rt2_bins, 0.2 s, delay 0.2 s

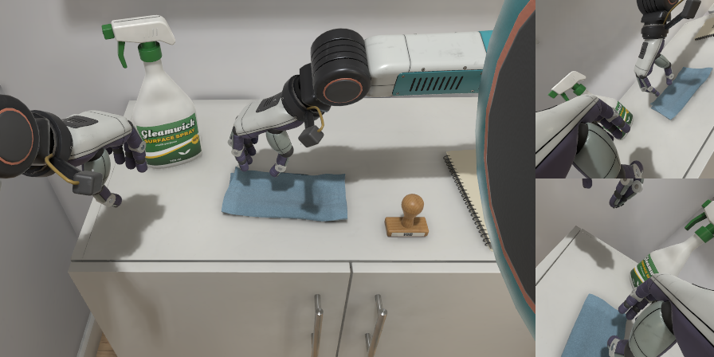R 565 -204 71, 2 0 -100, 90 44 2, 33, tips 15 23 122, 21 72 123, 4 72 123, -13 72 119, -28 74 108. L 601 -6 157, 6 -13 -99, -43 89 -14, 42, tips 15 -19 122, 21 -76 123, 4 -77 123, -12 -77 119, -27 -79 107. Camera 161 149 589, 52 -47 -71, -69 -72 -3

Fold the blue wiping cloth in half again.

0 132 133 126 128 130 145 163 128 128 128 128 128 128 128 128 128 128 128 128 128 128 128 128 128 128 128 128 128 138 128 128 128 128 128 128 128 128 128 128 128 128 128 128 128
